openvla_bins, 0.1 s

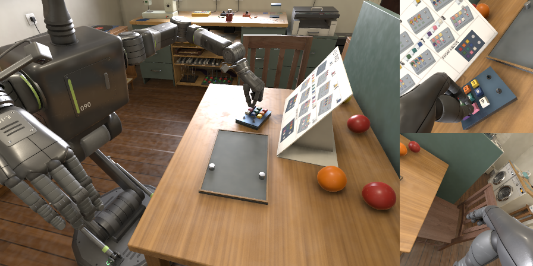R -198 87 349, 4 80 60, 87 27 -42, 96, tips 15 -12 123, 21 106 124, 4 106 125, -13 107 122, -28 104 102. L 218 -122 994, 4 80 60, -80 -34 50, 0, tips 15 -42 125, 16 -55 126, 6 -44 75, -10 -40 67, -21 -39 60. Camera 560, -4 -80 -60

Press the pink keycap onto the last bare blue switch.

128 128 128 128 128 128 255 128 128 128 128 128 128 128 128 128 128 128 128 128 128 128 127 129 129 124 131 124 0 128 124 127 128 133 127 128 128 127 128 128 127 128 127 126
